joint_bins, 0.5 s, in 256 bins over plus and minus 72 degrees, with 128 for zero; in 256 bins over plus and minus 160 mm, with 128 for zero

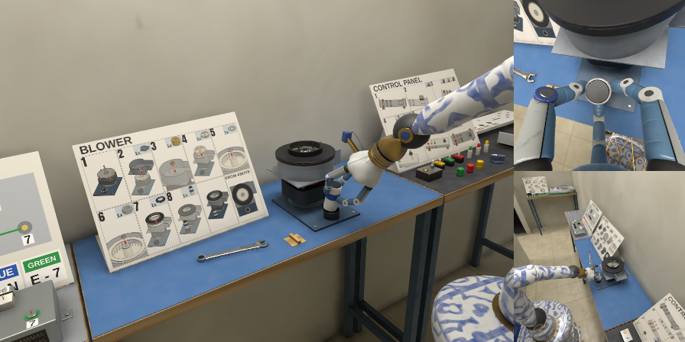R joints -26 -7 6 133 3 12 130, 439 241 904, 57 36 -73, -3 -89 -46, 31, tips 0 -26 146, 22 12 146, -18 9 145. Torso joints 348. Base. Camera -337 693 1351, 88 -28 -39, -33 -94 -7

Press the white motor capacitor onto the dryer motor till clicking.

128 128 128 130 129 127 127 29 128 128 128 128 128 128 128 128 128 128 128 128 128
